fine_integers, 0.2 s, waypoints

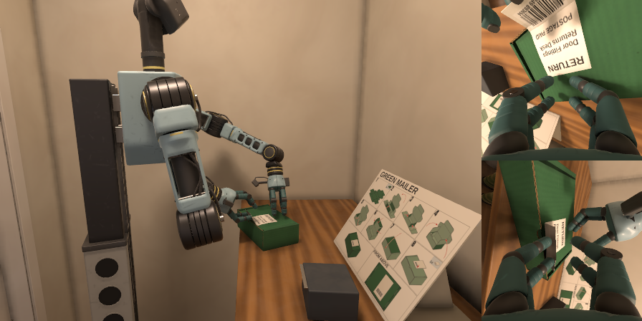R 341 26 896, 86 7 -50, 50 4 87, 28, tips 18 -22 131, 19 22 131, -19 22 131, -19 -20 130. L 458 25 876, -8 -43 -90, 32 84 -43, 21, tips 18 19 131, 19 -19 131, -19 -19 131, -19 20 131. Base. Camera 19 -887 1260, 30 94 -19, 95 -31 -1
34130,2606,89592,15242,16565,9572,2760,1817,-2208,13113,1857,2172,13126,-1857,2185,13093,-1857,-2008,13043,45772,2482,87569,-5271,-30120,6964,2137,1845,1865,13094,1857,-1892,13074,-1857,-1902,13097,-1857,1965,13113,0,0,0

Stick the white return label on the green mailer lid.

32935,2589,89854,15256,16577,9621,2728,1816,-2127,13104,1857,2120,13119,-1857,2108,13153,-1857,-2211,13117,45804,2559,86630,-5305,-30149,7048,3364,1816,3077,13386,1857,-1897,13070,-1857,-1981,13129,-1857,1952,13102,-8,-5,-4
